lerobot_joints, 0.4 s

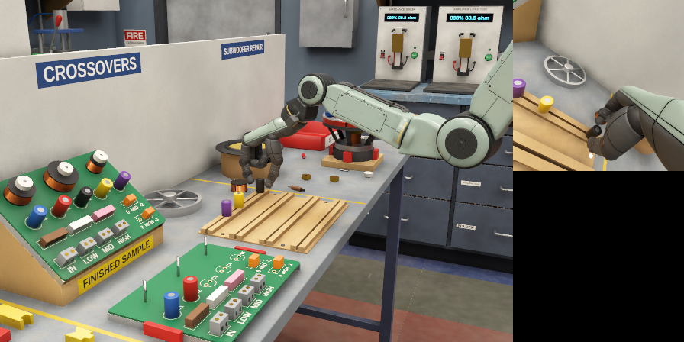R joints -18 22 85 6 -68 -8, 692 240 895, 5 2 -100, 90 44 5, 16, tips 19 32 148, 20 82 150, 8 52 89, -13 48 80. Torso joints 700. Base. Camera -332 948 1279, 79 -54 -28, -56 -83 0
{"j1.pos": -18.0, "j2.pos": 22.1, "j3.pos": 85.3, "j4.pos": 5.7, "j5.pos": -67.8, "j6.pos": -8.3, "grip.pos": 14, "thumb_x.pos": 19.4, "thumb_y.pos": 31.6, "thumb_z.pos": 148.4, "index_x.pos": 20.3, "index_y.pos": 81.6, "index_z.pos": 150.1, "middle_x.pos": 7.7, "middle_y.pos": 52.2, "middle_z.pos": 89.3, "ring_x.pos": -13.2, "ring_y.pos": 48.2, "ring_z.pos": 79.6, "t1.pos": 700.2, "forward.pos": 0.0, "left.pos": 0.0, "turn_left.pos": 0.0}

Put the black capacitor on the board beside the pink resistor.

{"j1.pos": -18.1, "j2.pos": 21.9, "j3.pos": 84.7, "j4.pos": 5.7, "j5.pos": -66.9, "j6.pos": -8.4, "grip.pos": 12, "thumb_x.pos": 19.4, "thumb_y.pos": 34.6, "thumb_z.pos": 148.4, "index_x.pos": 20.3, "index_y.pos": 77.6, "index_z.pos": 150.1, "middle_x.pos": 7.6, "middle_y.pos": 52.6, "middle_z.pos": 89.0, "ring_x.pos": -13.2, "ring_y.pos": 48.1, "ring_z.pos": 79.6, "t1.pos": 700.2, "forward.pos": 0.0, "left.pos": 0.0, "turn_left.pos": 0.0}
